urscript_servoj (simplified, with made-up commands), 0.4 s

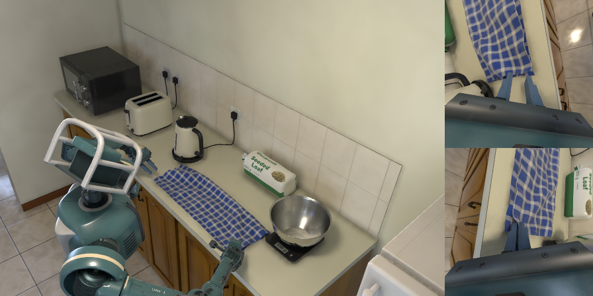R joints 69 8 -99 71 94 -24 -106, 497 159 27, 16 76 -64, 29 58 76, 2. L joints 94 139 -114 90 123 -49 -152, 123 662 67, 59 -2 -81, -81 -9 -58, 26. Torso joints 494. Camera 351 -957 1321, 6 82 -57, 100 -6 2
right: servoj([1.2022, 0.1427, -1.7250, 1.2450, 1.6446, -0.4223, -1.8578])
right: rq_move(251)
left: servoj([1.6326, 2.4236, -1.9906, 1.5693, 2.1519, -0.8623, -2.6601])
left: rq_move(195)
set_torso([0.494])

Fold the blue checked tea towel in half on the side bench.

right: servoj([1.2022, 0.1424, -1.7253, 1.2438, 1.6449, -0.4233, -1.8600])
right: rq_move(255)
left: servoj([1.3657, 2.3359, -1.8802, 1.6961, 2.0322, -0.6778, -2.1434])
set_torso([0.495])
